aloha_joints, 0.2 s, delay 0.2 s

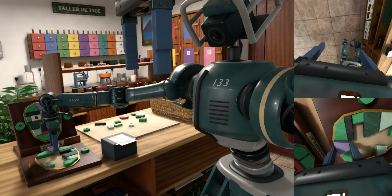R joints 75 42 -57 37 -115 94 157, 576 -496 54, 0 0 -100, -22 98 0, 44. L joints -28 141 58 82 134 -109 37, 409 252 423, 0 0 -100, 0 -100 0, 110. Torso joints 376. Base. Camera 528 572 438, -35 -92 -19, -93 36 -5
[-0.481, 2.469, 1.017, 1.426, 2.333, -1.900, 0.646, 1.00, 1.308, 0.742, -0.997, 0.638, -2.002, 1.642, 2.743, 0.40, 0.376, 0.000, 0.000, 0.000]

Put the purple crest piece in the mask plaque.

[-0.481, 2.469, 1.017, 1.427, 2.333, -1.900, 0.646, 1.00, 1.289, 0.736, -0.998, 0.626, -2.000, 1.617, 2.737, 0.32, 0.376, 0.000, 0.000, 0.000]
